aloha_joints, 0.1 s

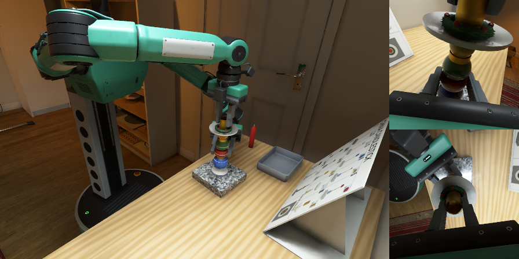R joints 108 22 -107 79 -71 84 154, 672 -100 234, -1 0 -100, 98 -19 -1, 28. L joints 56 22 -67 84 101 -30 -45, 673 -100 118, 24 -92 -30, -97 -26 0, 45. Torso joints 609. Base. Camera 911 -691 541, -44 76 -48, 86 51 2
[0.984, 0.384, -1.174, 1.468, 1.755, -0.520, -0.782, 0.41, 1.886, 0.384, -1.873, 1.372, -1.247, 1.463, 2.686, 0.26, 0.609, 0.000, 0.000, 0.000]

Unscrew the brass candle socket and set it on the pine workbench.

[0.984, 0.384, -1.175, 1.469, 1.753, -0.519, -0.781, 0.32, 1.857, 0.392, -1.826, 1.369, -1.277, 1.493, 2.221, 0.00, 0.609, 0.000, 0.000, 0.000]
